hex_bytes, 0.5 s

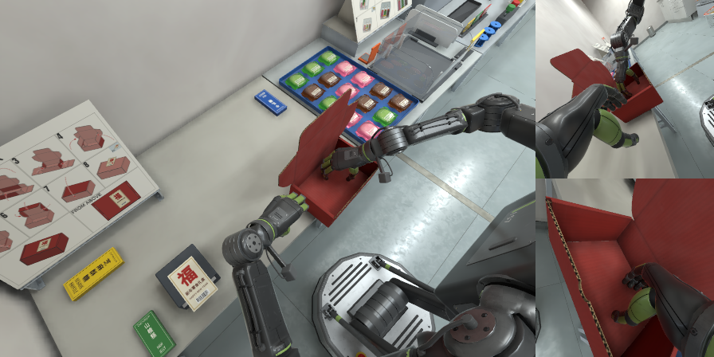R 236 799 448, 0 100 0, -99 0 12, 57, tips 15 11 125, 21 83 125, 4 83 125, -12 83 121, -28 85 109. L 71 698 260, 22 94 25, -62 34 -71, 65, tips 15 -7 125, 21 -88 126, 4 -87 125, -13 -87 122, -27 -89 109. Base. Camera 1597, 0 87 48, 100 0 0

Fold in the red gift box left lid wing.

8008008008008008005F880080080080080080080080080080080080080080080070C8DB785AA69D756052D80080080080080C800800800800800800800800800800800800800
